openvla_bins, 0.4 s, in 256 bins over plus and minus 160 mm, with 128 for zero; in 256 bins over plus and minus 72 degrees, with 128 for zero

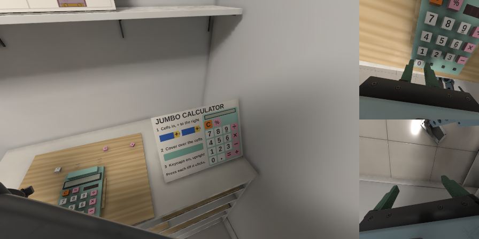R 332 845 543, 0 75 66, -64 -51 58, 110. L -419 366 470, 0 75 66, 95 -20 23, 27. Base. Head 12 41. Camera 1439, 0 -76 -66

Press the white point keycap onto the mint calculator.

128 128 128 128 128 128 255 101 98 158 128 104 106 84 128 128 128 128 128
